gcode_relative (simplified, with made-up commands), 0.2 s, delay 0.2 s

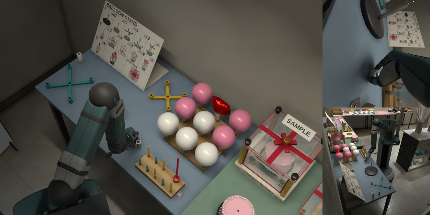R 364 -335 19, -11 -46 -88, 97 -25 0, 9, tips 15 29 125, 15 63 126, 6 44 71. Base. Camera -534 -112 1597, 54 -20 -82, -34 -94 1

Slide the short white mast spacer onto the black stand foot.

G91 G1 X2.2 Y1.6 Z-0.5 A4.9 B-1.8 C-5.6 S0.0
